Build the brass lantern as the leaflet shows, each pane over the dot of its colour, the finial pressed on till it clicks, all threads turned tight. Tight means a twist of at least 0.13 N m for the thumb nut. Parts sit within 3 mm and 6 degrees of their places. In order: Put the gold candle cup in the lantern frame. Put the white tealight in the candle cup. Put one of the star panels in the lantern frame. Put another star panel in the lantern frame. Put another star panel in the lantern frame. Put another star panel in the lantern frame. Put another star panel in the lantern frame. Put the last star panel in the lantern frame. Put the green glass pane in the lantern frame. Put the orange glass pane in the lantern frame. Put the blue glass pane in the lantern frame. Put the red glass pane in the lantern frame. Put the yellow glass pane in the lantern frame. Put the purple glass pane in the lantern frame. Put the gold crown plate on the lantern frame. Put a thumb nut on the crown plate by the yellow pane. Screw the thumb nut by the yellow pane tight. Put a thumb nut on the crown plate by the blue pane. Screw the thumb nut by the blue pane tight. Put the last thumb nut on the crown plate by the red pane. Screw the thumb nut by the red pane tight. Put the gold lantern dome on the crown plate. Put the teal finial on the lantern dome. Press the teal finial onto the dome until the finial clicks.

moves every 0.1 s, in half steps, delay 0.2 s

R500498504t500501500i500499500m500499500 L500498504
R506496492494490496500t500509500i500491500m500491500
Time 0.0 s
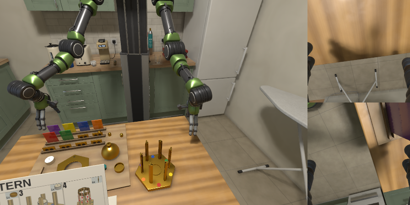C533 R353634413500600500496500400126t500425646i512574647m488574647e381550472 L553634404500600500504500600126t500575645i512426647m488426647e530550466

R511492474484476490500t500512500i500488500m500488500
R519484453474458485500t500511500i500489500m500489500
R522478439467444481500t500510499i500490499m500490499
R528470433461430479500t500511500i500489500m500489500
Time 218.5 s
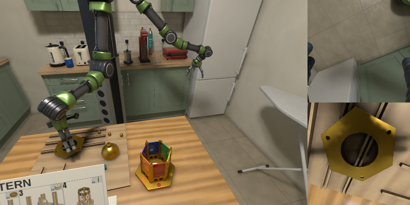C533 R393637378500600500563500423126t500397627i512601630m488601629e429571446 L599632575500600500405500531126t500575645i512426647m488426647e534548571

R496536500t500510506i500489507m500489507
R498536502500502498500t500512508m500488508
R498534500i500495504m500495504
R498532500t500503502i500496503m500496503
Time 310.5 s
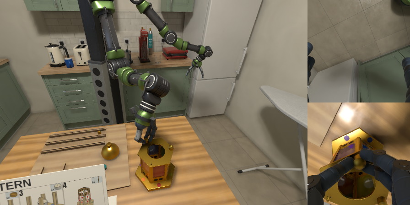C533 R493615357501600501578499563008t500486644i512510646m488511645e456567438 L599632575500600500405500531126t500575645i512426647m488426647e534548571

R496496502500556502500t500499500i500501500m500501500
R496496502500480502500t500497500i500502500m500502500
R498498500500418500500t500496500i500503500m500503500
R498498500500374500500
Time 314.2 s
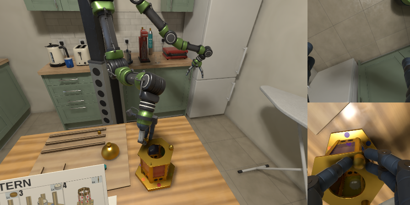C533 R494615357500600502516498599016t500483645i512515647m488515646e448570446 L599632576500600500405500531126t500575645i512426647m488426647e534548571

R498498500496488500500t500505498i500497498m500497499
R496498502500556500500t500509496i500493497m500494498
R496498502500608500500t500511495i500491496m500491496
R496498500500636500500
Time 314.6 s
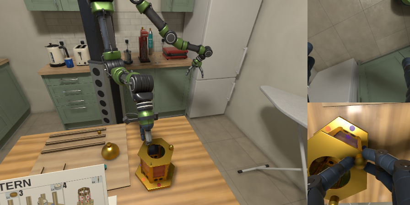C533 R494615357500600500475500597011t500485645i512513647m488513646e446571447 L599632576500600500405500531126t500575645i512426647m488426647e534548571

R496496502498648500500t500512495i500492497m500492497
R496496502498652502500
R496496502498652502500
R496496502498652502500
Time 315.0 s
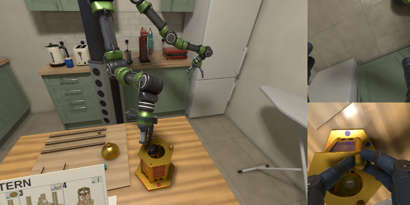C533 R493615357501600501545499589008t500486644i512510646m488511646e452568441 L599632575500600500405500531126t500575645i512426647m488426647e534548571

R496496502498628504500t500506498i500496499m500496499
R496494502500586504500t500499500i500499500m500499500
R496496502500520502500t500498500i500501500m500501500
R498496500502448500500t500497500i500503500m500502500
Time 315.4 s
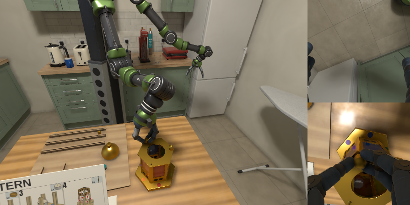C533 R493615357501600500595499532008t500486644i512511646m488512646e459564432 L599632575500600500405500531126t500575645i512426647m488426647e534548571

R498498500500392500500t500497499i500504499m500503499
R498496500500362500500t500498500
R498498500498352500500
R498498500498348500500t500499501i500503501m500503501
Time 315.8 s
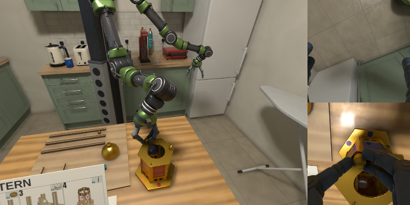C533 R493615357501600501589499546014t500483644i512514646m488514646e458565435 L599632575500600500405500531126t500575645i512426647m488426647e534548571

R500498500498348500500t500502501i500498501m500498501
R500498498498348500500t500503501
R500496498496374498500t500504500i500496500m500496500
R498498496496420498500t500501500i500499500m500498500
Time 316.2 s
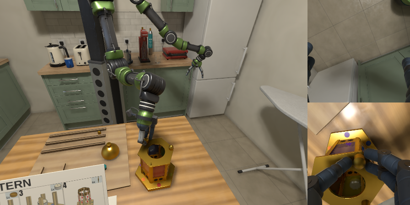C533 R494615357500600502516498599016t500482645i512515646m488516646e448570446 L599632576500600500405500531126t500575645i512426647m488426647e534548571

R496498500496488498500t500504498i500498499m500498499
R496498500500556500500t500508497i500495498m500495498
R496498502500608500500t500508497i500494498
R496498500500636500500t500506498i500497499m500496499
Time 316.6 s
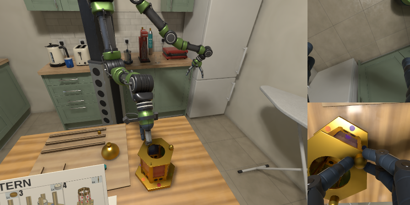C533 R494615357500600500475500597012t500484645i512513646m488513646e446571447 L599632576500600500405500531126t500575645i512426647m488426647e534548571

R496498502498646502500t500507497i500497499m500496498
R496498502498650502500t500508497i500496499m500495498
R496496502498650502500t500509496i500495498m500494497
R496496502498652502500t500510496i500494498m500493498
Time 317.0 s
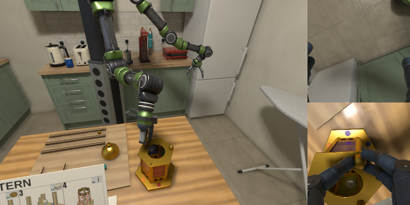C533 R493615357501600501546499589009t500486645i512512646m488512646e453568441 L599632575500600500405500531126t500575645i512426647m488426647e534548571

R496496502500628502500t500505498i500497499m500496499
R496496502500586502500t500499500i500501500m500500501
R498496502500518502500t500498500i500502500m500501500
R498496500500446500500t500497500i500503500m500503499
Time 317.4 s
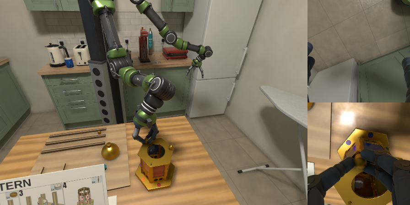C533 R493615357501600500592499538009t500486644i512511646m488513646e458565434 L599632575500600500405500531126t500575645i512426647m488426647e534548571

R498498500500392500500t500497500i500503500m500503499
R498498500500362500500
R498498500500352500500i500503500m500502500
R500498500498348500500t500499501m500502501
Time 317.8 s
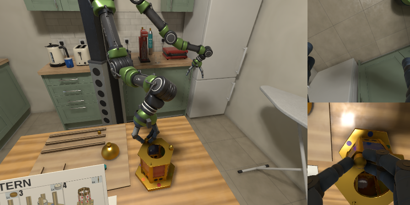C533 R493615357501600501584499554016t500483644i512515646m488516646e456566437 L599632575500600500405500531126t500575645i512426647m488426647e534548571

R500498498498348500500t500503501i500497501m500497501
R500498498498346498500t500503501i500497501m500497501
R500496498496374498500t500504500i500496500m500496500
R498498498496420498500t500501500i500498500m500498500
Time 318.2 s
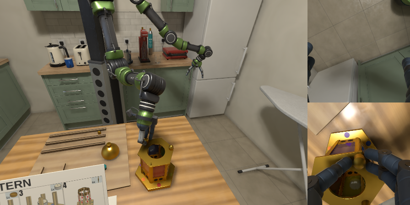C533 R494615357500600502517498599016t500483645i512516647m488516647e448570446 L599632576500600500405500531126t500575645i512426647m488426647e534548571

R498498500496488498500t500504498i500498499m500498499
R496498500500556500500t500508497i500494498m500495498
R496498502500608500500t500508497m500494498
R496498502500636500500
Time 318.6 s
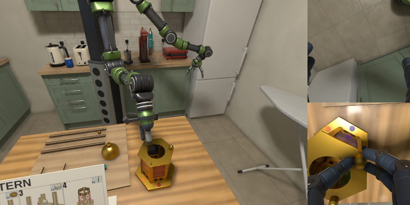C533 R494615357500600500477500597011t500485645i512513646m488514646e446571447 L599632576500600500405500531126t500575645i512426647m488426647e534548571

R496498502498648500500t500509497i500496498m500494498
R496498502498650502500t500510496i500495498
R496496502498652502500t500511495i500494497m500493497
R496496502500652502500
